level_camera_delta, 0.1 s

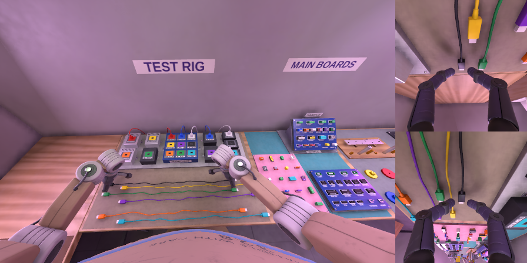R 176 655 266, 34 94 1, -3 0 100, 23, tips 0 -20 146, 0 20 147. L -436 655 248, -47 88 -2, 3 0 -100, 24, tips 0 21 146, 0 -20 147. Base. Head 0 48. Camera 1490, 0 75 67, 100 0 0

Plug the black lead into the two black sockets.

R500512501500499500501t500500499i500500500 L501512499500500500501t500500500i500500500 B500500500
